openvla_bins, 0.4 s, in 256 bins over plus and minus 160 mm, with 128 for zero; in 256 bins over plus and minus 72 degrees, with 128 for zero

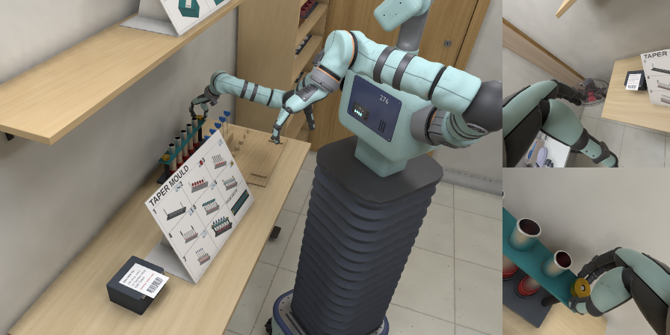R -215 -210 1788, -4 78 62, -93 -26 26, 29, tips 12 19 105, 20 59 105, 5 61 105. L 94 -79 952, -5 79 61, 86 -28 43, 81, tips 13 10 103, 18 -89 104, 3 -90 105. Base. Camera 1067, 5 -79 -61

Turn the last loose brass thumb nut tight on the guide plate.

128 128 128 131 68 81 75 128 132 128 127 125 128 128 125 128 127 128 128 128 128 128 255 128 128 128 128 128 128 128 128 128 128 128 128
